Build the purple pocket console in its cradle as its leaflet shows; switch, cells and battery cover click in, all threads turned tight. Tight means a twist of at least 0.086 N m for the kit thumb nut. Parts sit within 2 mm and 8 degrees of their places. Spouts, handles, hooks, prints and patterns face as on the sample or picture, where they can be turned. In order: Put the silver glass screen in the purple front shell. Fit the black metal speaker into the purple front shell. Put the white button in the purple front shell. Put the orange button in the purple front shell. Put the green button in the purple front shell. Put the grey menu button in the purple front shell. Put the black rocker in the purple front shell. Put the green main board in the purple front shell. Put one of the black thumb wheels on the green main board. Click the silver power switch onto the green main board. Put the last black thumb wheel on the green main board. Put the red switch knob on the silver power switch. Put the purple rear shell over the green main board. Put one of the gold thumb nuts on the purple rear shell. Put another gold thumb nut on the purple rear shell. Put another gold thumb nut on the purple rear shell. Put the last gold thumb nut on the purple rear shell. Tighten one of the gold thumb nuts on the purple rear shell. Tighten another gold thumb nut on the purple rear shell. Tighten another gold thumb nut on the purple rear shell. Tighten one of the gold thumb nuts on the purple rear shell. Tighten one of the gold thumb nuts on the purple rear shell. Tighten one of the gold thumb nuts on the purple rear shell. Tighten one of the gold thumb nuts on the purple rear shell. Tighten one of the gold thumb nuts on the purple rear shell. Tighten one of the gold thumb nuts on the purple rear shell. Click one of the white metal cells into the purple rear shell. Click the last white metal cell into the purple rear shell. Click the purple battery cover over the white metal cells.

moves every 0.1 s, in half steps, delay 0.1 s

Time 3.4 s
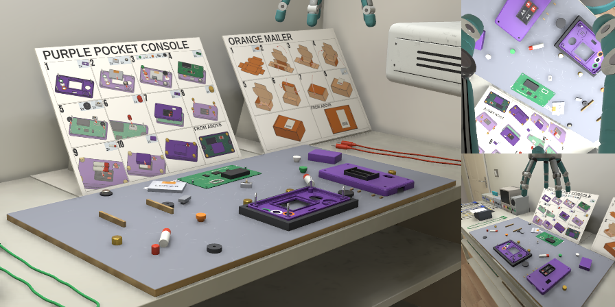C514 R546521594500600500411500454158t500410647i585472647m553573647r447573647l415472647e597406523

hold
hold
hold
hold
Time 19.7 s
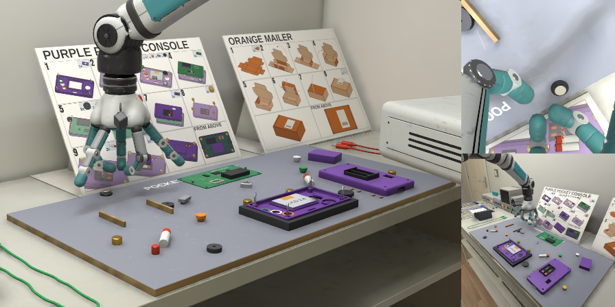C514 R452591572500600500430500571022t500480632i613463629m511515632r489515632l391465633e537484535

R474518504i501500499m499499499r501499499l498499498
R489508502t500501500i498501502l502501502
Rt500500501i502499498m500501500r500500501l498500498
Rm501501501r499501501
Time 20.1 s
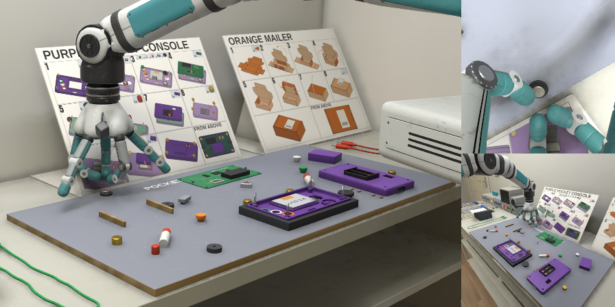C514 R445596574501600500430501572019t500481632i611464631m510514632r490514632l389464631e533498536

Rl497499497
R504498500
R503504498
R502508496
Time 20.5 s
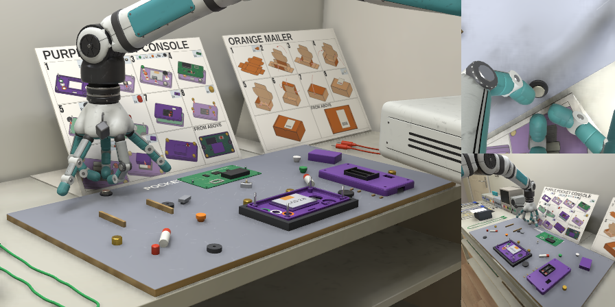C514 R445596574500600500430500572021t500481633i613463629m511515633r489515633l387464629e533498536

R502514496
R503518498
R503518498
R503512498
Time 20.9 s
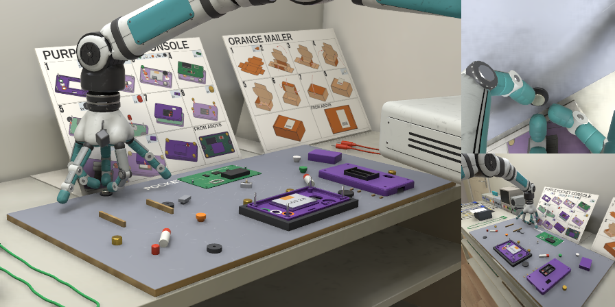C514 R445600573500600500430500572021t500481633i613463629m511515633r489515633l387464629e533500536

hold
R503500501
R503498501
hold
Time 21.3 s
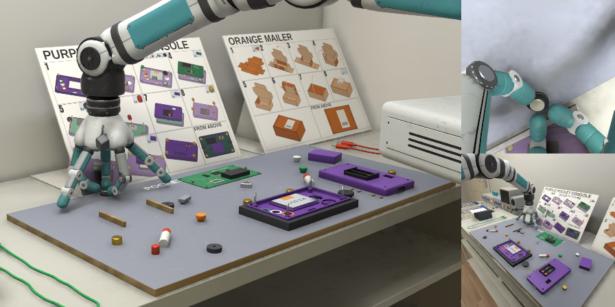C514 R445602573500600500430500572021t500481633i613463629m511515633r489515633l387464629e532501536

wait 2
Rt500503500m498497500r502497500
Rt500505500m497496500r503496500
Rt500505500m497496500r503496500
Rt500501500m500499500r500499500
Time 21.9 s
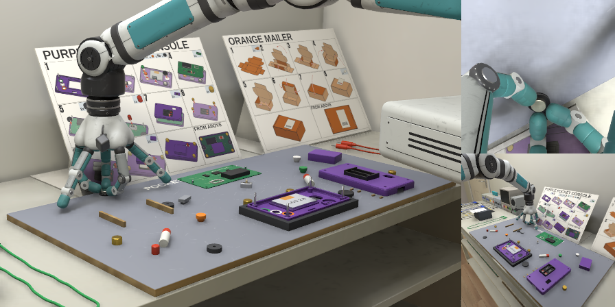C514 R445602573500600500430500572015t500484633i613463629m509512633r491513633l387464629e532501536

Rt500502499i498501502m499498499r501498499l502500502
Ri496501504r501498499l505501504
Ri496502504l506502505
R503496498i495502505l504501503
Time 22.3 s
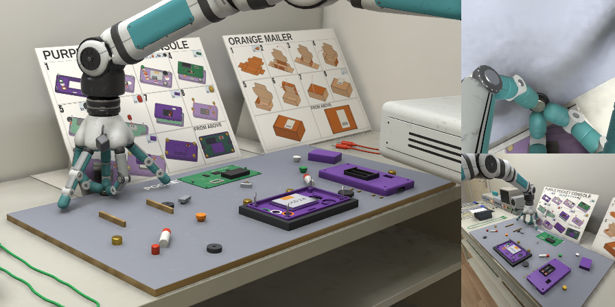C514 R445602573500600500430500572011t500486632i611464631m508511632r492511632l390464632e532501536

R506494499l503501503
R508488497
R521476496500504500500i500500499l503501502
R546460495500510500500l499500499
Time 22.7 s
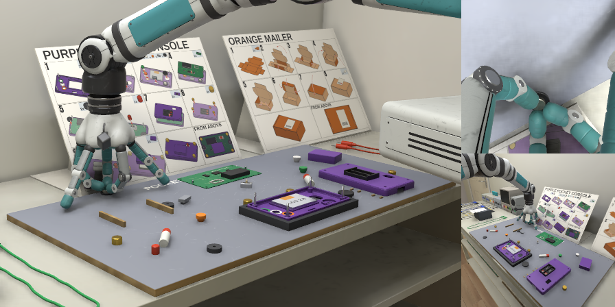C514 R446600573500600500431500572009t500487632i607465635m508510632r492510632l393465635e533499536

R570448491501514502500
R590452489500516500500l501500500
R600460487500518500500l502501501
R611474485499522498500
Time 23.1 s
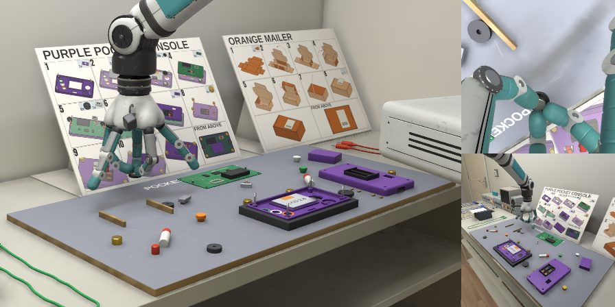C514 R461591571500600500439499579009t500487632i604466637m508510632r492510632l394466635e540478534

R621488483499526498500
R629496483499526498500
R632498481499528498500
R632498481499528498500
